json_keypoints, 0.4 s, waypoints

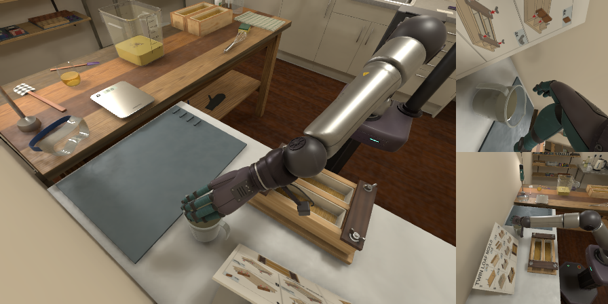R 749 -207 158, -5 -66 -75, 99 -11 3, 96, tips 15 -16 121, 21 109 122, 4 110 124, -13 111 120, -28 108 100. Base. Camera 946 -46 625, -55 -35 -76, -59 81 5
{"arm": {"points": [754.8, -127.4, 248.0, 691.4, -200.2, 156.1, 806.6, -213.0, 159.9], "thumb": [14.8, -16.3, 121.2], "index": [21.0, 108.9, 122.3], "middle": [4.2, 109.8, 123.8], "ring": [-12.5, 110.8, 119.5], "little": [-28.0, 107.9, 99.7]}, "base": [0.0, 0.0, 0.000]}

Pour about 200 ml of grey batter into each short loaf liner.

{"arm": {"points": [763.3, -128.8, 226.7, 704.3, -212.9, 141.9, 820.3, -214.4, 142.0], "thumb": [14.9, -15.9, 121.3], "index": [21.0, 109.1, 122.5], "middle": [4.0, 109.2, 123.9], "ring": [-12.6, 110.8, 119.6], "little": [-28.0, 108.3, 99.0]}, "base": [0.1, -0.1, -0.001]}
